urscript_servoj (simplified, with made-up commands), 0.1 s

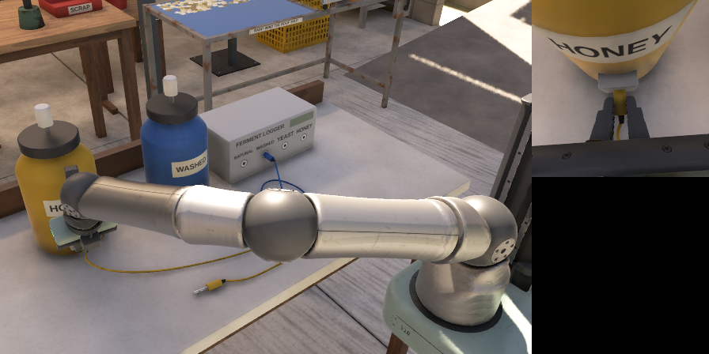R joints 12 70 -62 68 44 47 32, 524 -540 59, -4 -49 -87, -100 9 -1, 14. Torso joints 533. Base. Camera 742 279 786, -52 -62 -58, -78 62 3
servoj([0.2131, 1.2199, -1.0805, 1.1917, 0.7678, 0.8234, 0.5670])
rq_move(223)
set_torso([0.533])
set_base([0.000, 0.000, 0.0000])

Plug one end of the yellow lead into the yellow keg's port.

servoj([0.2035, 1.2210, -1.0866, 1.2026, 0.7638, 0.8186, 0.5726])
rq_move(255)
